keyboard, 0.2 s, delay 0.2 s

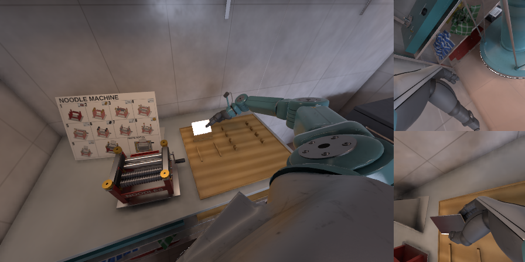R 52 480 525, -78 28 -56, -19 74 64, 29, tips 15 25 124, 21 68 125, 5 69 125. L -222 747 -339, 5 89 -46, 42 -43 -80, 96, tips 15 12 123, 21 -106 124, 4 -106 125. Base. Head -41 45. Camera 1357, 0 70 71, 100 0 0

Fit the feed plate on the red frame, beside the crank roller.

R> a1 s1
